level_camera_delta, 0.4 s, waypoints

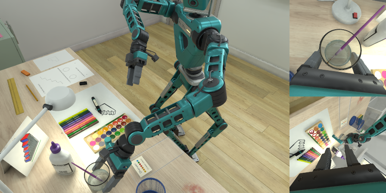R -50 550 688, -15 60 -78, 55 -61 -57, 41. L -150 699 339, -57 74 -36, -53 0 84, 81. Camera 751, 0 68 74, 100 0 0

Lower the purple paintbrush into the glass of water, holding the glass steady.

R500500500 L500500500500500500513
